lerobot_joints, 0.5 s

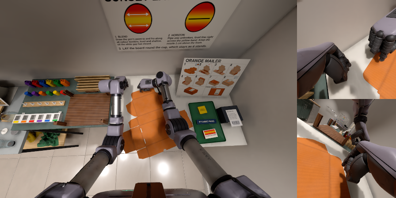R joints 36 -14 54 48 -80 -82, 572 52 50, 2 39 -92, 7 92 39, 0, tips 21 44 80, 20 47 124, 5 44 74, -11 40 66, -27 37 59. L joints 21 -8 87 8 -72 -4, 601 162 75, -1 -21 -98, -99 14 -2, 0, tips 21 -45 81, 21 -49 125, 5 -44 74, -11 -40 67, -27 -37 61. Torso joints 542. Base. Camera 217 -1 779, 36 -1 -93, -2 -100 0
{"right_j1.pos": 36.4, "right_j2.pos": -14.1, "right_j3.pos": 54.3, "right_j4.pos": 47.8, "right_j5.pos": -80.4, "right_j6.pos": -81.9, "right_grip.pos": 0, "right_thumb_x.pos": 20.7, "right_thumb_y.pos": 44.0, "right_thumb_z.pos": 80.2, "right_index_x.pos": 20.4, "right_index_y.pos": 46.9, "right_index_z.pos": 124.5, "right_middle_x.pos": 5.0, "right_middle_y.pos": 43.5, "right_middle_z.pos": 74.5, "right_ring_x.pos": -11.3, "right_ring_y.pos": 39.8, "right_ring_z.pos": 66.4, "right_little_x.pos": -27.0, "right_little_y.pos": 37.5, "right_little_z.pos": 59.3, "left_j1.pos": 21.4, "left_j2.pos": -7.6, "left_j3.pos": 86.9, "left_j4.pos": 7.7, "left_j5.pos": -71.6, "left_j6.pos": -3.9, "left_grip.pos": 0, "left_thumb_x.pos": 21.3, "left_thumb_y.pos": -45.4, "left_thumb_z.pos": 80.6, "left_index_x.pos": 20.6, "left_index_y.pos": -49.2, "left_index_z.pos": 125.3, "left_middle_x.pos": 5.0, "left_middle_y.pos": -43.6, "left_middle_z.pos": 74.4, "left_ring_x.pos": -11.3, "left_ring_y.pos": -40.0, "left_ring_z.pos": 66.8, "left_little_x.pos": -26.9, "left_little_y.pos": -37.0, "left_little_z.pos": 61.0, "t1.pos": 541.9, "forward.pos": 0.0, "left.pos": 0.0, "turn_left.pos": 0.0}

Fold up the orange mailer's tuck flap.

{"right_j1.pos": 21.6, "right_j2.pos": -10.8, "right_j3.pos": 78.8, "right_j4.pos": 49.6, "right_j5.pos": -95.5, "right_j6.pos": -80.7, "right_grip.pos": 0, "right_thumb_x.pos": 20.7, "right_thumb_y.pos": 44.1, "right_thumb_z.pos": 80.1, "right_index_x.pos": 20.2, "right_index_y.pos": 46.6, "right_index_z.pos": 124.2, "right_middle_x.pos": 5.0, "right_middle_y.pos": 43.5, "right_middle_z.pos": 74.4, "right_ring_x.pos": -11.2, "right_ring_y.pos": 39.8, "right_ring_z.pos": 66.3, "right_little_x.pos": -27.0, "right_little_y.pos": 37.7, "right_little_z.pos": 59.7, "left_j1.pos": 3.9, "left_j2.pos": -7.4, "left_j3.pos": 102.4, "left_j4.pos": 24.4, "left_j5.pos": -62.0, "left_j6.pos": -21.2, "left_grip.pos": 0, "left_thumb_x.pos": 20.6, "left_thumb_y.pos": -44.4, "left_thumb_z.pos": 80.7, "left_index_x.pos": 20.7, "left_index_y.pos": -47.1, "left_index_z.pos": 124.7, "left_middle_x.pos": 5.0, "left_middle_y.pos": -43.7, "left_middle_z.pos": 74.1, "left_ring_x.pos": -11.2, "left_ring_y.pos": -40.0, "left_ring_z.pos": 66.3, "left_little_x.pos": -26.9, "left_little_y.pos": -37.5, "left_little_z.pos": 59.9, "t1.pos": 541.9, "forward.pos": -0.2, "left.pos": -0.3, "turn_left.pos": 0.0}
